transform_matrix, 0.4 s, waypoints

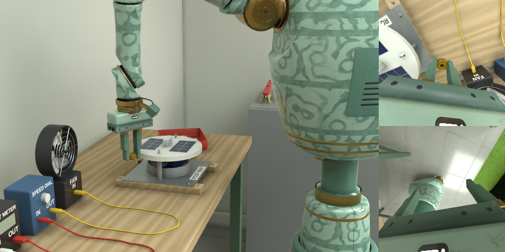R 372 -293 -8, 0 0 -100, 0 -100 0, 110. L 91 565 118, 0 0 -100, -39 92 0, 23. Base. Camera -1179 735 545, 93 -24 -27, -25 -97 -1
right matrix: 1.000 0.000 0.000 0.372 0.000 -1.000 0.000 -0.293 0.000 0.000 -1.000 -0.008; gripper: 0.110
left matrix: -0.920 -0.391 0.003 0.091 -0.391 0.920 -0.001 0.565 -0.002 -0.002 -1.000 0.118; gripper: 0.023
base: 0.000 0.000 0.000

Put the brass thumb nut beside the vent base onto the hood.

right matrix: 1.000 0.000 0.000 0.372 0.000 -1.000 0.001 -0.293 0.000 -0.001 -1.000 -0.009
left matrix: -0.353 -0.936 0.001 0.116 -0.936 0.353 -0.003 0.512 0.002 -0.002 -1.000 0.156; gripper: 0.000
